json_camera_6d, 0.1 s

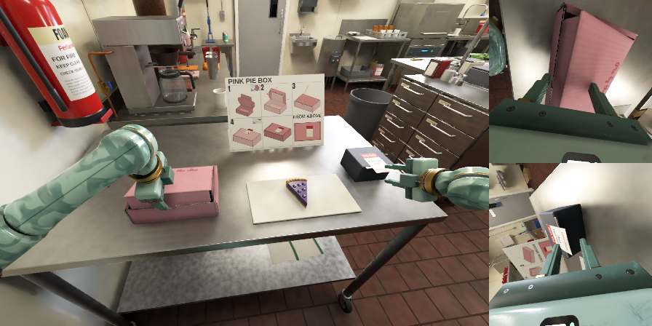R 461 35 617, -11 -9 99, 7 99 10, 36. L -219 81 537, -4 51 86, -11 -85 51, 74. Base. Head -5 40. Camera 1408, 0 -76 -64
{"right": {"position": [0.461, 0.035, 0.617], "rotation": [0.991, -0.080, 0.104, 0.069, 0.993, 0.099], "gripper": 0.036}, "left": {"position": [-0.219, 0.081, 0.537], "rotation": [-0.993, 0.069, -0.092, -0.107, -0.855, 0.508], "gripper": 0.074}, "base": [0.000, 0.000, 0.000], "head": [-0.079, 0.699]}

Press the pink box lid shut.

{"right": {"position": [0.459, 0.030, 0.627], "rotation": [0.991, -0.080, 0.104, 0.068, 0.992, 0.108], "gripper": 0.036}, "left": {"position": [-0.219, 0.087, 0.540], "rotation": [-0.992, 0.075, -0.098, -0.115, -0.854, 0.507], "gripper": 0.074}, "base": [0.000, 0.000, 0.000], "head": [-0.078, 0.699]}
